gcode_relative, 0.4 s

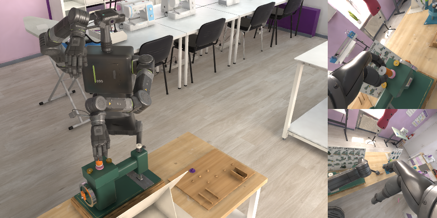R 504 8 667, 0 1 -100, 100 0 0, 96, tips 15 -12 123, 21 106 124, 4 106 125, -13 107 122, -28 104 102. L 674 81 340, 0 0 -100, -96 -27 0, 22, tips 15 -29 124, 24 -66 125, 7 -65 125, -10 -43 56, -22 -41 51. Base. Camera 1805 440 1280, -85 -5 -52, -6 100 -1

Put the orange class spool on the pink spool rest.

T2 G91 G1 X0.1 Y0.3 Z-8.8 A0.0 B0.0 C0.0 S6.7
